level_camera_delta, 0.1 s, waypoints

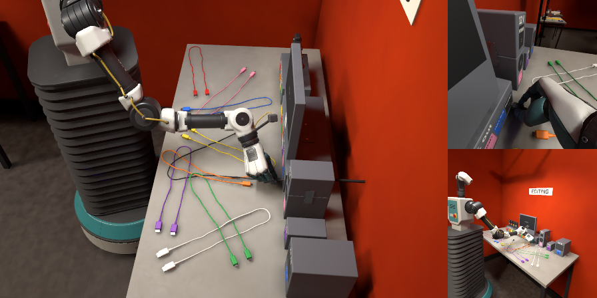R 162 1052 843, 55 83 -6, -10 0 -99, 3, tips 16 33 124, 16 59 125, 7 45 63, -10 43 56, -22 42 51. Base. Camera 1089, 0 73 68, 100 0 0

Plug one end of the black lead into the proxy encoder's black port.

R502500500500500500497t502514495i502486496m500500500r499500500l501498502 B500500500
